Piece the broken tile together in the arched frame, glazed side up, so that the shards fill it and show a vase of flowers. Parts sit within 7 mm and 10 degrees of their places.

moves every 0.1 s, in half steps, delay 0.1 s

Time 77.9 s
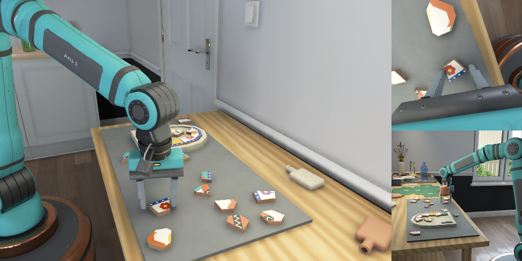C522 R482602387500600500401500487056

hold
hold
R498494500
R498486500
R498474502
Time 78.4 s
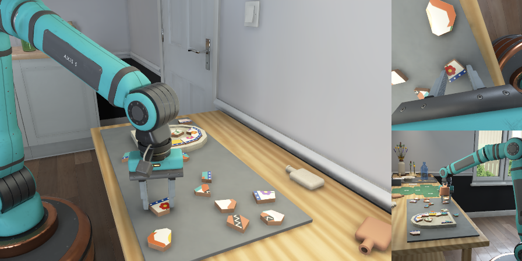C522 R482602387500600500401501487046

R497460514500502500500
R497450530
R497448560500506500500
R498454590500510500500
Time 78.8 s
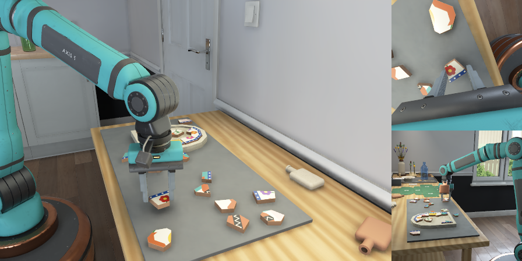C522 R482597389500600500401500488046

R497466624500514500500
R497476650500516500500
R497486666502516500500
R498492672502518500500
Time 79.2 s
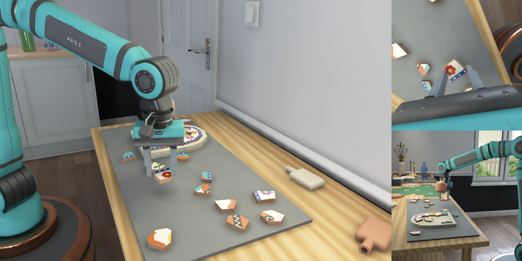C522 R482591407500600499400500495046

R498496674502518500500
R498498674502518500500
R498498676502518498500
R498496676502518498500
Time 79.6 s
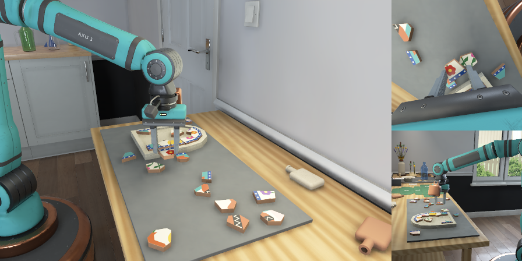C522 R482590436500600499400500505046

R498498676502518500500
R498498674502518500500
R498500674502518500500
R497502670502518498500
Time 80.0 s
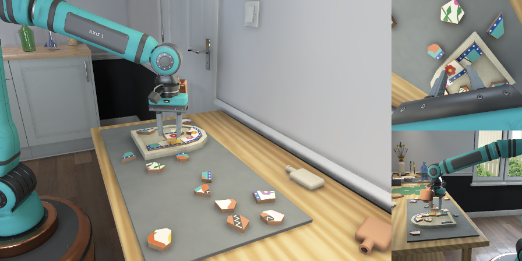C522 R482590465500600499401500516046

R497508652502516498500
R498512628504514500500
R498516592504510500500
R499514562
